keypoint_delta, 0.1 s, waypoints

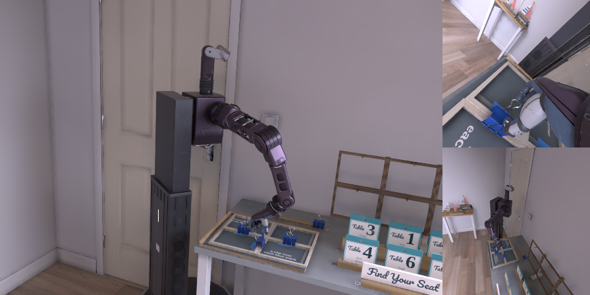R 197 770 1534, -1 100 1, -93 -1 38, 22, tips 13 14 102, 14 60 92, 6 37 62, -8 34 55, -18 33 50. Base. Camera 838, 2 26 97, 100 -6 0

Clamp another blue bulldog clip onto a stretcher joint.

R501502500481499507521500491t501517495i502483492m500500498r500500498l500500499 B500500500
